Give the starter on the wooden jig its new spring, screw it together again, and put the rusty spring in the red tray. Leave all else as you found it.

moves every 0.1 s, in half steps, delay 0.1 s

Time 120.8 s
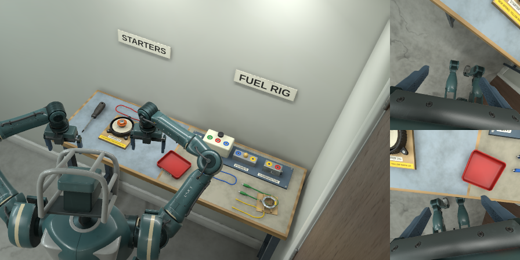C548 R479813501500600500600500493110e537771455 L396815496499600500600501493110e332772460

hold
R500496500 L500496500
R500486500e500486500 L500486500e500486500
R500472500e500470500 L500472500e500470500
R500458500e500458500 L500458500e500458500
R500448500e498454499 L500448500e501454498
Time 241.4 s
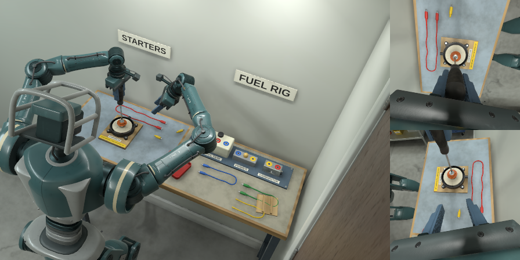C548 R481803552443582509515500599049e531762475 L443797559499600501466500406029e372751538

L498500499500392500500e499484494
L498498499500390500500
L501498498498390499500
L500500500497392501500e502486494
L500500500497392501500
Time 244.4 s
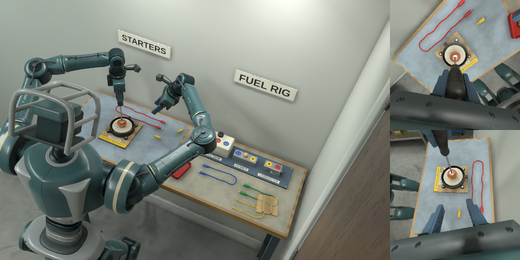C548 R481802552443582509515500599049e531762475 L443798559499600500503500400029e371751539

L501506503502616501500
L501506503503614499500e496514507
L499506502501612498500
L501506503503612499500e497512505
L502506501503612499500
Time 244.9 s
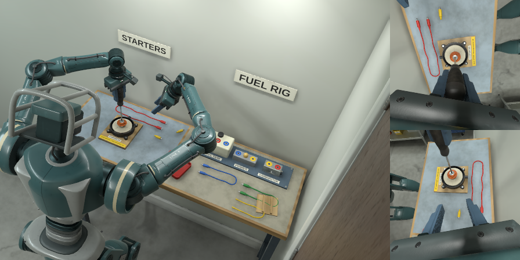C548 R481802552443582509515500599049e531762475 L443798559500600501418500443029e371754540

L502506501502614501500e498512503
L501506503503616499500
L501506503501614498500
L501506503501614498500e497512505
L502506501502612501500
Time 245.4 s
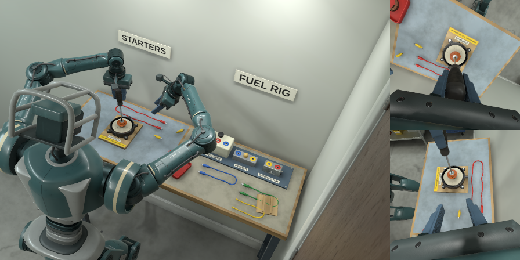C548 R481802552443582509515500599049e531762475 L443798559501600501408500538029e371757541

L500504500503604499500
L500498500501560498500
L499492502500508500500
L501490503500452500500e505486496
L500492500500414500500e501484496
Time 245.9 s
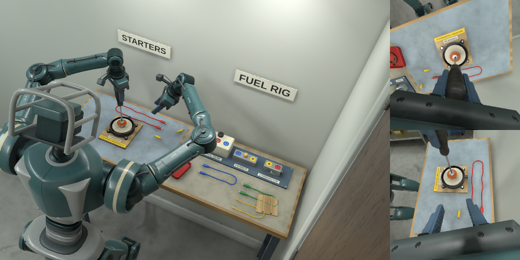C548 R481802552443582509515500599049e532762475 L443798559501600501437500578029e371757541

L500498500498394499500e501486496
L500500500498392499500
L500500500498390499500
L498500499499390502500e503484495
L498500499499392502500
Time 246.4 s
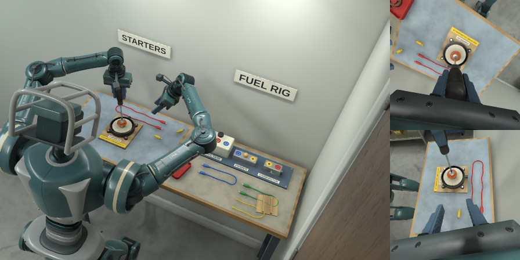C548 R482802552443582509515500599049e531762475 L443797559501600501400501494029e371754540

L500500500499392502500
L500500500498390499500
L500500500498390499500e501486496
L500500500498390499500
L501498498500390500500
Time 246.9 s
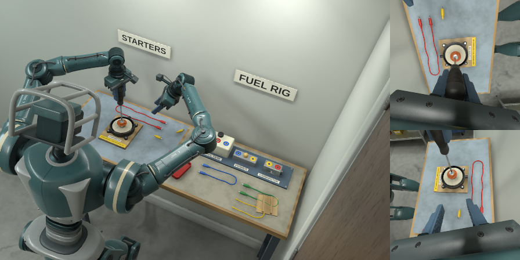C548 R481802552443582509515500599049e532762475 L443797559499600501449500414029e371751539

L498500499499392502500e502488494
L498500499497390501500
L500500500498390499500e500482493
L500498500500392500500
L500498500500392500500
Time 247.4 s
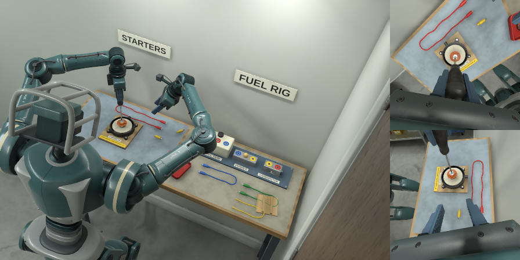C548 R482802552443582509515500599049e532762475 L443797559499600500543500410029e372748537

L500500500498392499500e500486493
L500500500498392499500
L500500500497390501500
L501500498499390502500e502480489
L500500500499390502500
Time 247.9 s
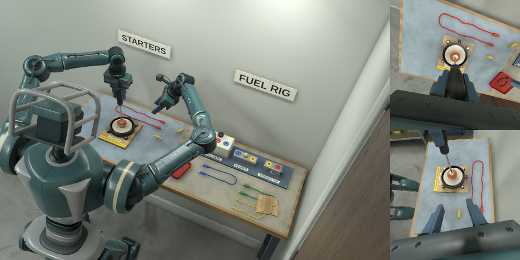C548 R482802552443582509515500599049e531762475 L443797559500600499597500476029e372745536

L501498498500392500500
L500502500498398499500e499482490
L500508500500434500500
L500512500
L500510500500496500500
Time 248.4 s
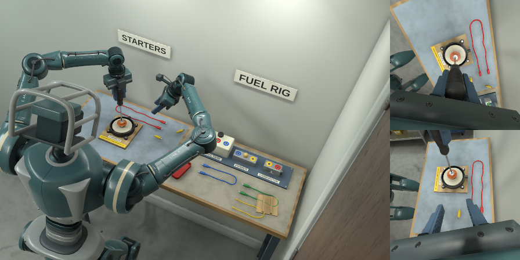C548 R481802552443582509515500599049e531762475 L443798559501600499580500560029e372740533

hold
hold
hold
L500508500500546500500
L500508500500590500500
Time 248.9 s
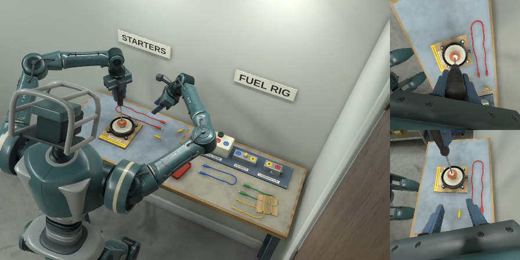C548 R481802552443582509515500599049e531762475 L443798559501600499581500558029e372741534

L499508502500610500500e499520512
L499508502500612500500e499518509
L497506501502614501500e498520511
L499506502502614501500
L499506502500614500500e499520509
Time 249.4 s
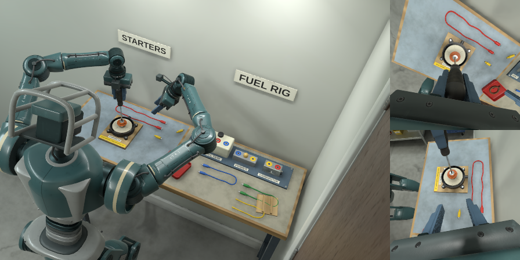C548 R482802552443582509515500599049e532762475 L443798559500600499594500466029e371746537

L499506502500614500500
L499506502502612501500e498516506
L499506502502612501500
L499506502502614501500e496516507
L499506502500614500500
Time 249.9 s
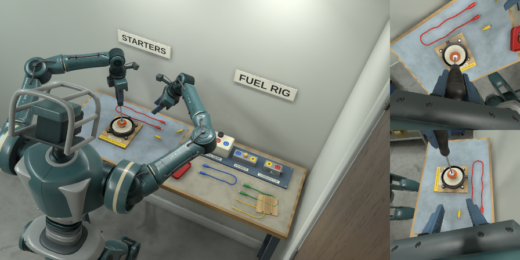C548 R482802552443582509515500599049e531762475 L443798559498600500523500403029e372750538

L499506502500612500500e496516507
L499506502500614500500
L499506502503612499500e497512505
L499506502503614499500
L501506503502614501500
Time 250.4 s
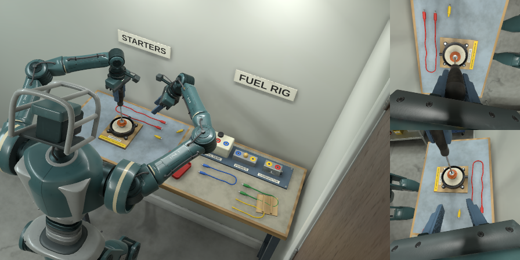C548 R481802552443582509515500599049e531762475 L443798559499600501438500421029e371753539

L501506503502614501500e498514506
L501506503502614501500
L499506502501614498500e497510505
L499506502500614500500
L500506500502614501500
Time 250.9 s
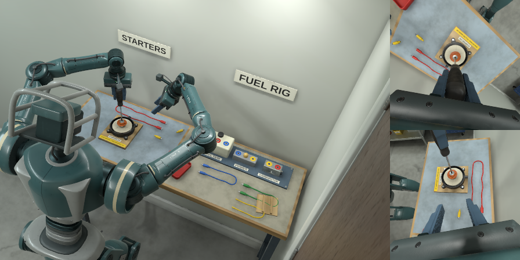C548 R481802552443582509515500599049e531762475 L443798559500600501400500509029e371756541

L500506500502614501500e499514504
L499504502500606500500
L499498502500560500500
L499492502500508500500
L500490500500452500500
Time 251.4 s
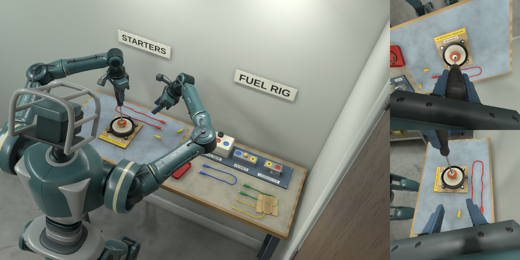C548 R482802552443582509515500599049e532762475 L443798559501600500441500581029e371758541

L500492500500414500500e499484494
L500498500500394500500e499482494
L499500502497392501500
L500500500498392499500
L500500500498390499500e501488496
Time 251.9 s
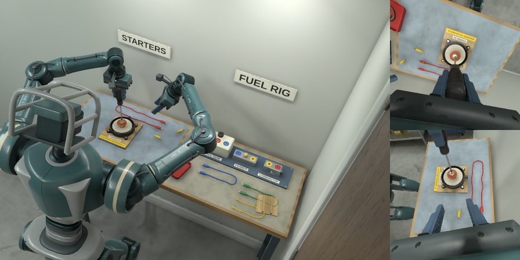C548 R482802552443582509515500599049e532762475 L443797559500600501401500514029e371755540

L500500500500392500500
L498500499499392502500
L498500499497390501500e503486495
L500500500497392501500
L500500500500392500500
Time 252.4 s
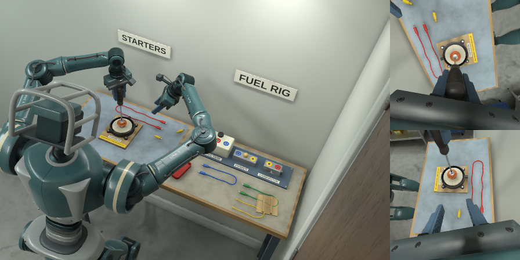C548 R482802552443582509515500599049e531762475 L443797559499600501426500432029e371753539

L500500500500390500500e502484494
L500498500498390499500
L501498498498392499500
L500500500497390501500e502486494
L498500499499390502500
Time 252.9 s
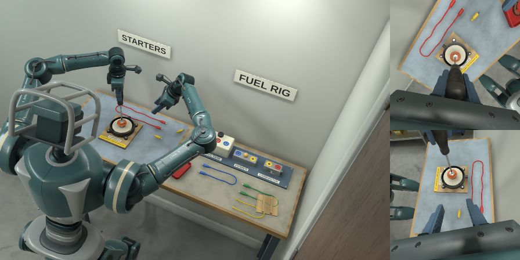C548 R481802552443582509515500599049e531762475 L443797559499600500515500401029e372749538

L498500499500392500500
L501500498500392500500e498484492
L500500500498392499500
L500498500498390499500
L500500500497390501500e501482491
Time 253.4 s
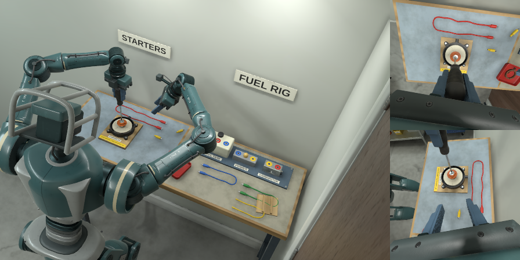C548 R482802552443582509515500599049e531762475 L443797559500600499594500466029e371745536

L500500500497390501500
L502500501500390500500
L500502500500398500500e501480488
L500506500500434500500
L501512498500474500500
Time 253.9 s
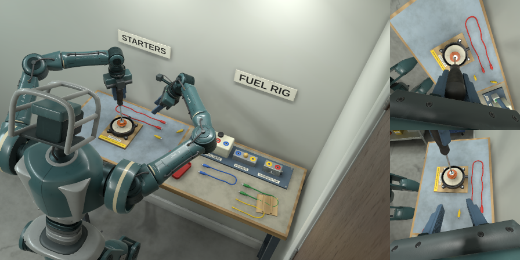C548 R481803552443582509515500599049e531762475 L443798559501600499583500556029e372740533

hold
L499508502
hold
hold
L500508500500546500500
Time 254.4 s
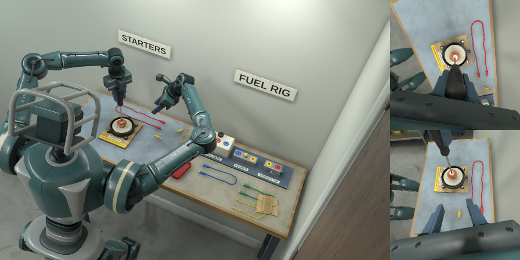C548 R481802552443582509515500599049e531762475 L443798559501600499580500560029e372740534

L498508499502590501500
L498508499502612501500e499520512
L499506502502614501500e501518510
L499506502500614500500
L499506502500614500500e501520510
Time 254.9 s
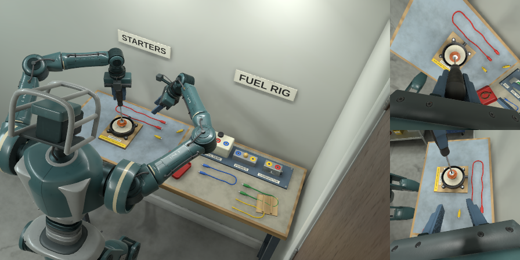C548 R481802552443582509515500599049e532762475 L443798559500600499599500485029e371745536

L499506502502612501500
L500506500502612501500
L499506502502614501500e500518507
L499506502500614500500
L499506502500614500500e498514506
